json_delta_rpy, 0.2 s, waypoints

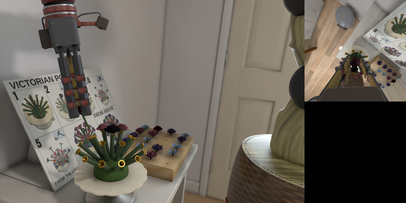R 588 151 238, -19 -1 -98, 44 -90 -8, 35. Base. Camera 368 641 390, 11 -96 -25, -99 -14 7

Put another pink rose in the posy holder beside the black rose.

{"arm": {"position": {"x": -9.2, "y": -6.3, "z": -20.0}, "rotation": {"roll": 1.9, "pitch": 1.4, "yaw": 3.2}, "grip": 0.23}, "base": {"forward": 0.0, "left": 0.2, "turn_left": 0.0}}
